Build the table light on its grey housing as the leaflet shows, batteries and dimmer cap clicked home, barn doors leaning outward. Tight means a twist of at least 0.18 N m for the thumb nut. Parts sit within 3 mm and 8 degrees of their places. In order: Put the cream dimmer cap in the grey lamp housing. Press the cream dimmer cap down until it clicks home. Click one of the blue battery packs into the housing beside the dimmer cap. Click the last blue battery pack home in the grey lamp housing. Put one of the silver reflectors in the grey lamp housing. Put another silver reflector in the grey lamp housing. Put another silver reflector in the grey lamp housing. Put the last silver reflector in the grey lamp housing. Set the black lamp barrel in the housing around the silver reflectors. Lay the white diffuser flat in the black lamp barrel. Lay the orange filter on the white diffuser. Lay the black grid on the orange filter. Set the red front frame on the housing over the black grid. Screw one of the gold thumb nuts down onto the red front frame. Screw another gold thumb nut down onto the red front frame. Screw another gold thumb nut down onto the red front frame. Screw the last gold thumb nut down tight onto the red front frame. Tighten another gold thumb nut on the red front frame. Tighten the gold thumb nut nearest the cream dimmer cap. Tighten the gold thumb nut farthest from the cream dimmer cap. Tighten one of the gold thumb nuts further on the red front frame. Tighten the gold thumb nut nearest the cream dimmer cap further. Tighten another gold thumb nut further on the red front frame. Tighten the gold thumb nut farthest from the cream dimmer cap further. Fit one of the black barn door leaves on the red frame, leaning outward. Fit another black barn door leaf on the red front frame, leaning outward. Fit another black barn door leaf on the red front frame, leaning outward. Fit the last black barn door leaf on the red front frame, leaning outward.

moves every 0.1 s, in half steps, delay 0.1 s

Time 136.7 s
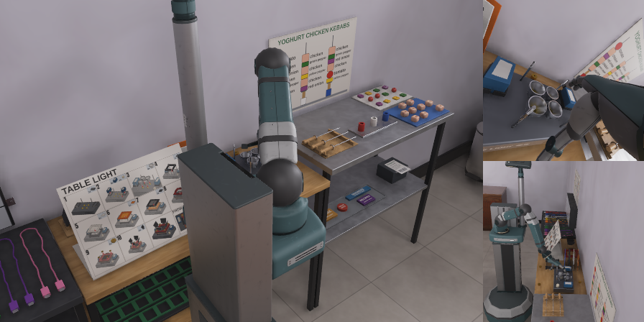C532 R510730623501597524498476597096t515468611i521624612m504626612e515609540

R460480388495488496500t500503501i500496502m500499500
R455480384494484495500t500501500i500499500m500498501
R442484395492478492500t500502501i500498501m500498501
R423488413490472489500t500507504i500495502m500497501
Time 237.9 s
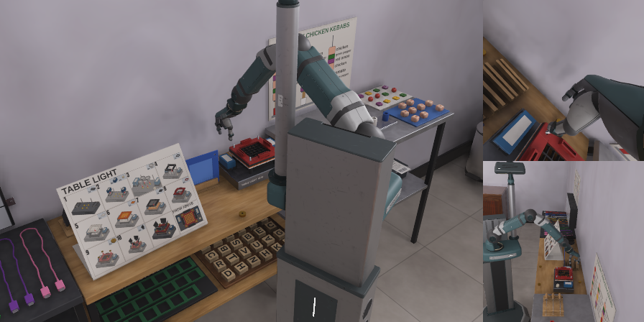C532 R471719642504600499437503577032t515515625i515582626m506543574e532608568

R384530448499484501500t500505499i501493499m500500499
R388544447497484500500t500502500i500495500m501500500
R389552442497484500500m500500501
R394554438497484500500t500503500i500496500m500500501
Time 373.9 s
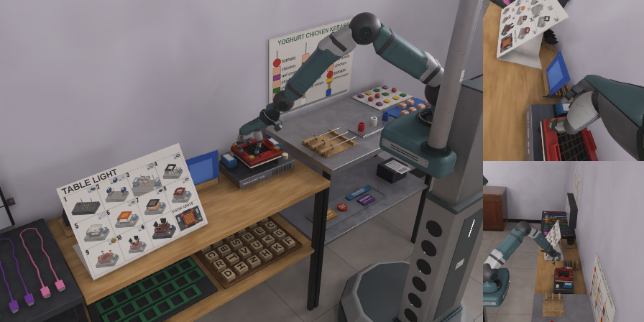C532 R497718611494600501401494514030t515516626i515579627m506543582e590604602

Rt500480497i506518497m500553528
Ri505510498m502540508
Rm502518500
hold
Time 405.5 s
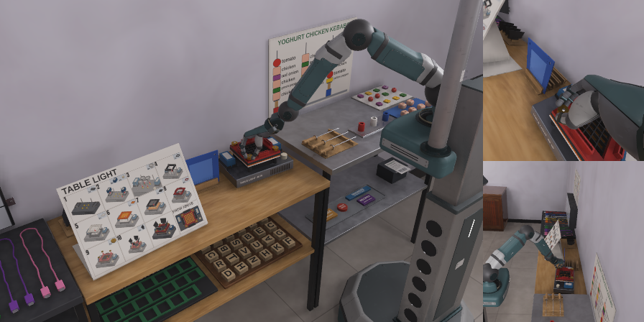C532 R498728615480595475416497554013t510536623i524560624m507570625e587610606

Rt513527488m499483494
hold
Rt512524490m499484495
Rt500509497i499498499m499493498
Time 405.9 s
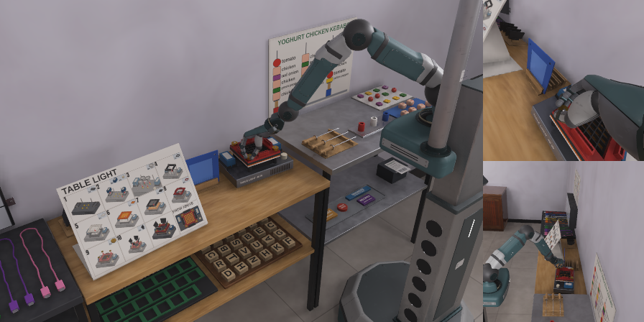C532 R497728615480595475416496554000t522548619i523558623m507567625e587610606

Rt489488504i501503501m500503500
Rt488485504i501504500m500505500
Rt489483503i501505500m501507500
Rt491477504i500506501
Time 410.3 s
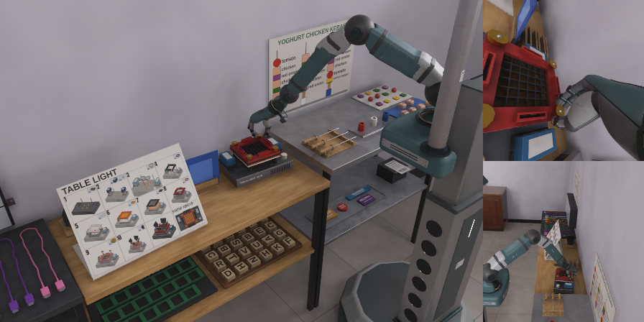C532 R509728658500599514403496525021t515526624i524561626m506563625e592611623

R503504503477532507500t503527490i497487494m499485494
R504502502477532507500t503529488i497485494m499483492
R504502502478532510500m499482492
R503502503479532513500t505528489m499481492
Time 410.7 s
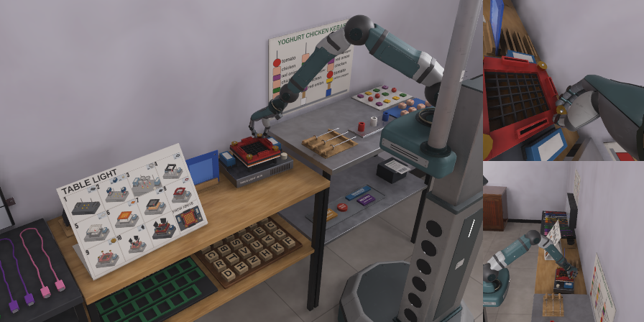C532 R509729658495600498412497547015t513531623i523559625m507563625e592612624

R504502502478532515500
R504504502478532515500t508528489
R504504502480530515500t509529489i498489496m498480491
R504506500482528516500
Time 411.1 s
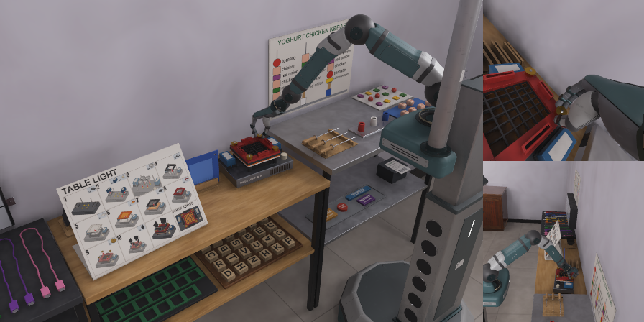C532 R508728658483598486425496566015t510530623i524557624m508563626e592611624

R503506499486520511500
Rt512529489
Rt513529489m495479490
hold
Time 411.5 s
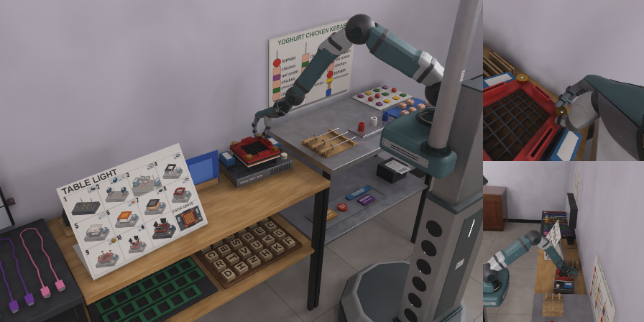C532 R508728658475595482433496574014t509531623i524557625m511563626e592611625

Rt515529489
hold
hold
R500500500500500500500t514530488
hold
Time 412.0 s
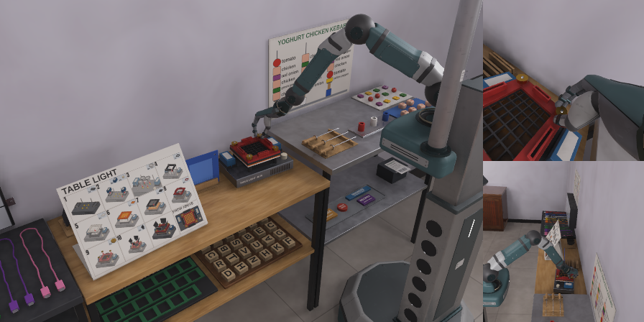C532 R508728658475595482433496574015t512530624i524557625m511563625e592611625

Ri498490496m494478489
hold
R500500500500500500500
hold
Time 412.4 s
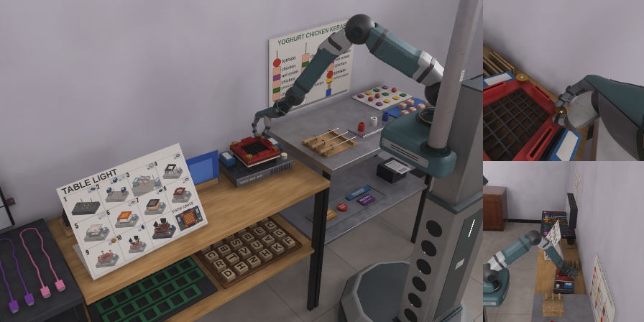C532 R508729658475595482432496573015t514530624i524557625m511563625e593611625

hold
Rt512531487i497491496m494477488
Rt509522492i498494497m494482491
Rt503507498i500498499m500495498
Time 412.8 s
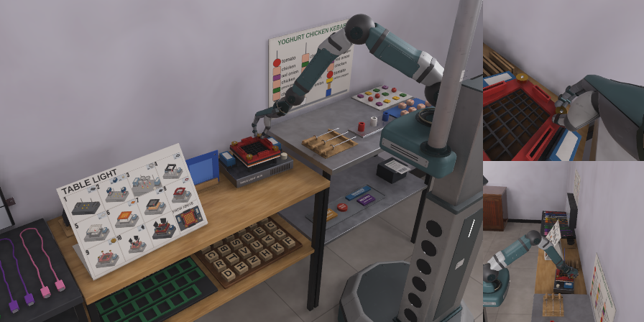C532 R508728658475595482432496573015t516530624i524557625m507562625e592611625

R503500499t498499500i501501500m505502501
Rt498497500i501503501m505504501
Rt498495500i500506500m502505500
Rt499493500i500511500m499507500
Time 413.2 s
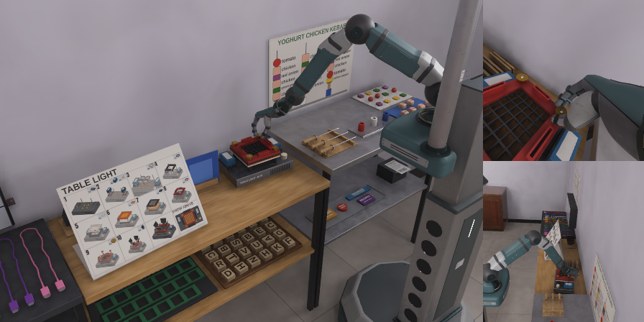C532 R508729658475595482432496573019t515528624i525559625m511565626e593611625

Rt500496500i499509500m497505500
Rt500499500m497502500
Rm497499500
R499502497503496499500m498499500
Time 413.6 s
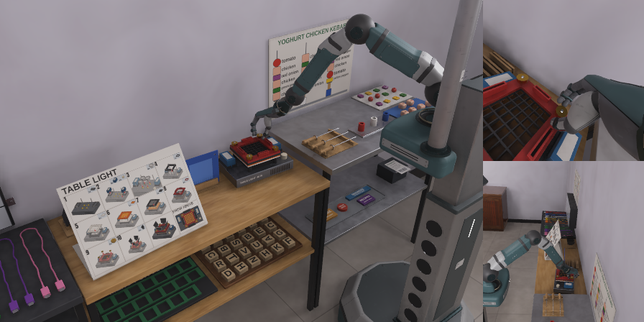C532 R508728658475595482432496573032t515523624i524569625m509571625e593611625

R499504497509488495500
R499504497520474489500
R499502497531462485500t500501500
R499504497536456483500
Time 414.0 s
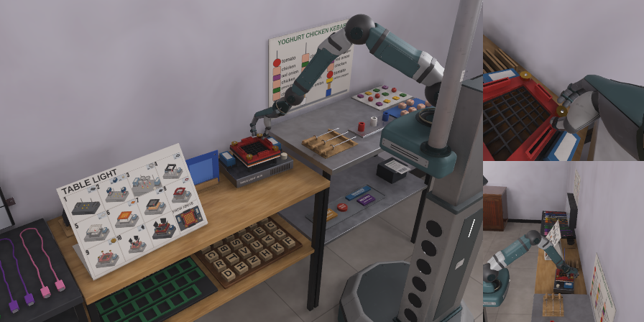C532 R508729658480597487426494567031t516523624i524570625m507570625e592611624

R500504496536452483500
R500504496539452482500t498500501
R500504496538452484500
R502506496536454483500t497498501
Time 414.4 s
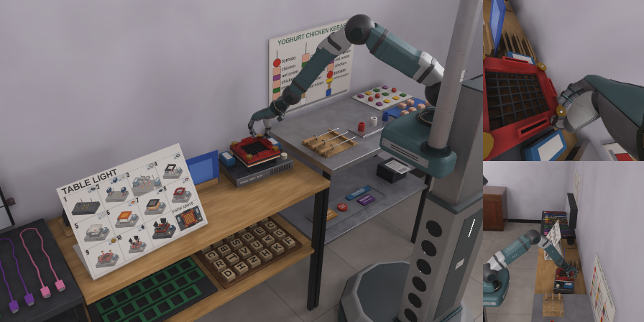C532 R509728658493599508407491536029t517526624i524570625m507570625e592611623

R502508496533458484500t497497501
R501508498525468489500t497496500
R501504498516480494500t500499500
hold
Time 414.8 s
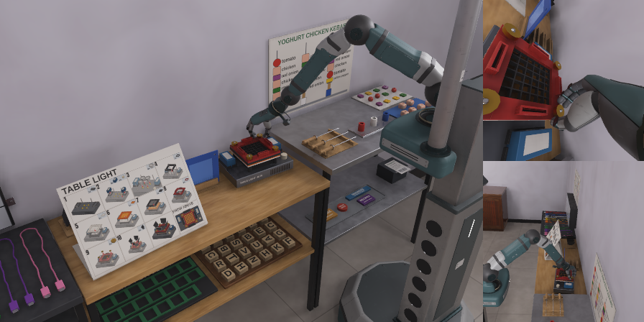C532 R509729658498596529400495507031t514524625i524569625m507570625e591611622

Ri500500501
R501504498501498498500
hold
Ri501501501
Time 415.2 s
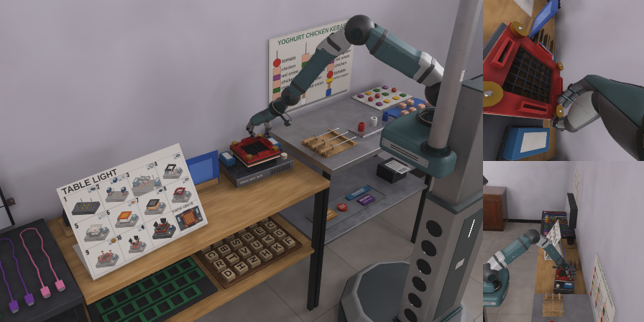C532 R509728658497595532400496502031t514524625i523569625m507570625e591611622

R502506501
Ri501502500
Ri501502500
Rt501507500i501494500m500495500
R504506502i501495500
R506508501t500507500i500494500m500495500
Rt500501499i500493499m500495500
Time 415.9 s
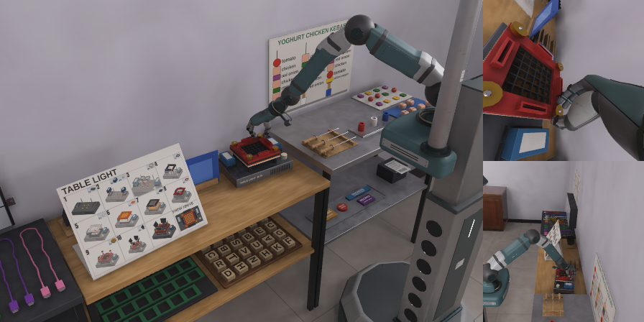C532 R508728658497595532400496502024t515527625i524567626m507566625e591611622

R504508502496504498500i500493499m500495500
R503508503487514499500i500493499m500500499
R503508503478524499500t501511498i499496499m500497498
R505508502473530501500t502523493i498492497m499492496
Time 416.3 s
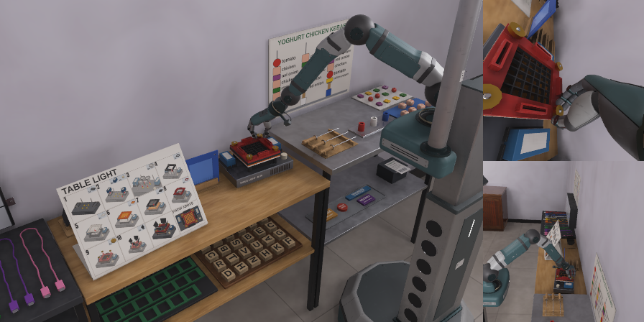C532 R509728658498596529400496506020t515527625i524562626m507563626e591611622

R505506502472532503500t504533488i498487495m499486494
R503506503474532504500t506531487i498485494m499485493
R501504503475532507500
R501504503477532507500t508529488
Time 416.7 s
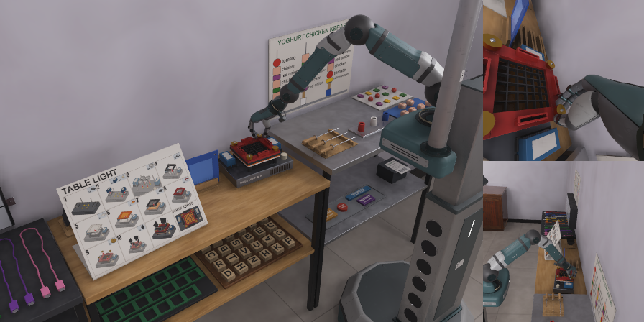C532 R509729658500599511404496529015t511532624i525561625m506563625e592611623

R501504503478532510500t510529488
R501504503478532510500
R501504503477532512500
R499504502478532515500t514529488m499484493
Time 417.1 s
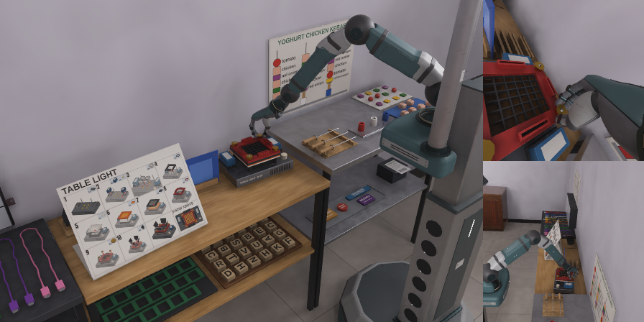C532 R509729658494600496413496550014t508533623i525561625m506564625e592612624

R500504500479532517500
R500506500479532517500
R498506499482528516500t517529488i496486495
R498506499489518510500
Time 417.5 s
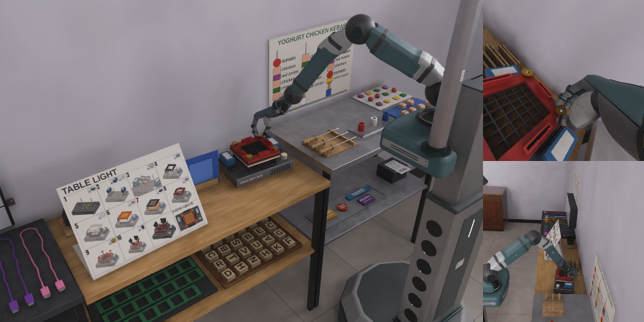C532 R509728658479596484429496570014t506533623i525560625m505564625e592611625

R496508498494508504500t520529488m500483493
hold
R497508497497504501500t522530487i497486494
hold
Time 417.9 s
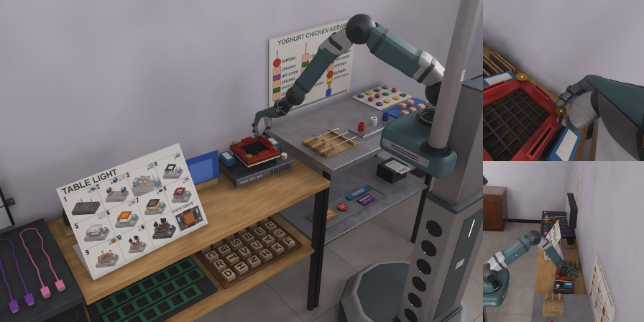C532 R509728658475595482432496573014t506533623i524560625m506564625e593611625

hold
R498502499500500500500t522530487
hold
hold
